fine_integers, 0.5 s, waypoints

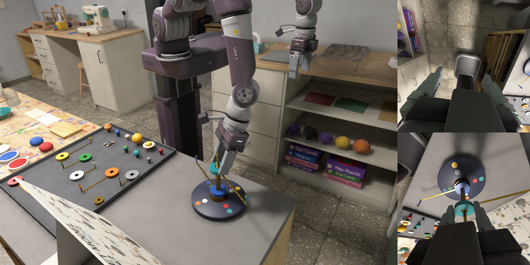R 397 -357 140, -17 -27 -95, 85 -53 0, 47. L 396 118 283, 0 0 -100, 0 -100 0, 94. Base. Camera 784 -838 621, -60 62 -51, 74 67 -6
39718,-35675,13995,25790,14371,-4323,4665,39647,11849,28252,-31405,0,32,9400,0,0,0

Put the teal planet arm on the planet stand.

39673,-35696,11045,25801,14363,-4360,3680,39651,11856,28251,-31412,0,16,9400,-1,1,-3
